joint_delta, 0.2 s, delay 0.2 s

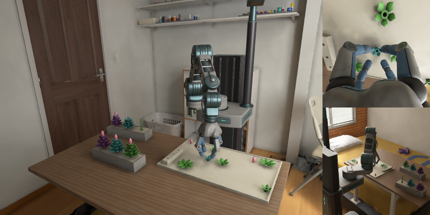R joints 31 -70 31 106 4 42 -23, 518 144 55, 4 -3 -100, 52 85 0, 45, tips 0 -32 157, 32 0 157, 0 32 157, -32 0 157. Torso joints 586. Base. Camera 1450 539 601, -78 -55 -30, -57 82 -4

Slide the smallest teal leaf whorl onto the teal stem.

R504500507505493485506499t500500500i500500500m500500500r500500500 B500500500
